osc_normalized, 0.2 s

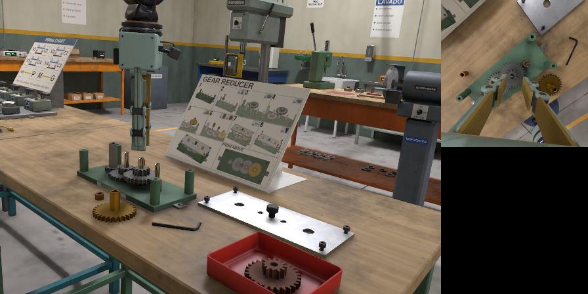R 613 -138 135, 1 0 -100, -73 -68 0, 40. Base. Camera 37 -883 356, 74 63 -24, 66 -75 7

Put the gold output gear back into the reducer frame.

[-0.161, -0.099, -0.004, 0.000, 0.000, 0.000, 0.60, 0.000, 0.000, 0.000]
